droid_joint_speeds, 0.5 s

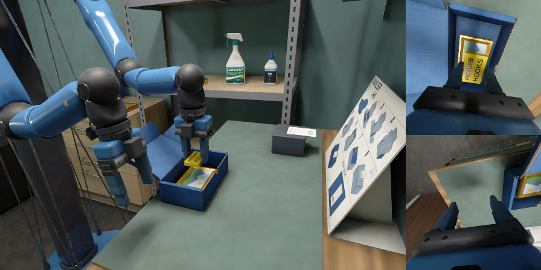R joints 1 15 100 0 -103 -1, 558 -221 1012, 20 0 -98, 0 100 0, 74. L joints -23 35 63 0 -98 -66, 596 -3 985, 0 0 -100, 100 3 0, 44. Torso joints 808. Base. Camera 888 -563 1320, -39 83 -39, 91 41 -5

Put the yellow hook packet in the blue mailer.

[0.00, 0.00, 0.00, 0.00, 0.00, 0.00, 0.22, 0.00, -0.01, -0.10, 0.00, 0.11, 0.00, 0.59, 0.000, 0.000, 0.000, 0.000]
